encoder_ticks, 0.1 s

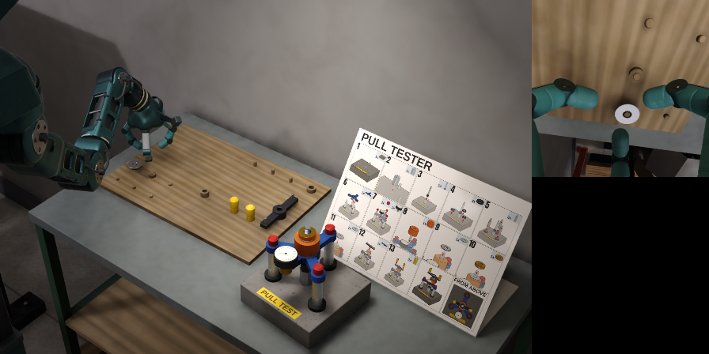R joints -27 37 76 -29 -84 -138, 581 200 71, 0 -1 -100, -94 33 0, 48, tips 0 -32 136, 28 16 136, -28 16 136. Torso joints 729. Base. Camera -565 -1063 1271, 63 49 -61, 61 -80 -1
1736,2470,2909,1723,1094,482,48,0,-32,136,28,16,136,-28,16,136,729,0,0,2048

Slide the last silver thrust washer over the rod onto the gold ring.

1692,2467,2891,1725,1109,497,47,0,-32,136,28,17,136,-28,16,136,729,0,0,2048
